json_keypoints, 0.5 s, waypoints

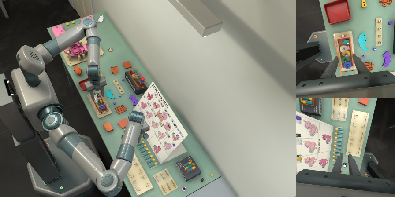R 440 -431 968, 0 0 -100, -100 0 0, 21. L 383 19 893, 0 0 -100, 100 0 0, 58. Base. Camera 101 -1072 2421, 31 49 -81, 88 -48 4
{"right": {"points": [440.2, -430.9, 1088.3, 460.6, -430.7, 968.2, 419.2, -430.7, 968.3]}, "left": {"points": [383.8, 19.0, 1013.3, 422.4, 19.1, 893.2, 344.3, 19.3, 893.5]}, "base": [0.0, 0.0, 0.000]}

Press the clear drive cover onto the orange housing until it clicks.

{"right": {"points": [440.2, -430.5, 1088.3, 460.8, -430.6, 968.2, 419.3, -430.5, 968.3]}, "left": {"points": [383.7, 19.7, 998.6, 417.2, 19.9, 878.5, 349.2, 20.0, 878.7]}, "base": [0.0, -0.1, 0.000]}
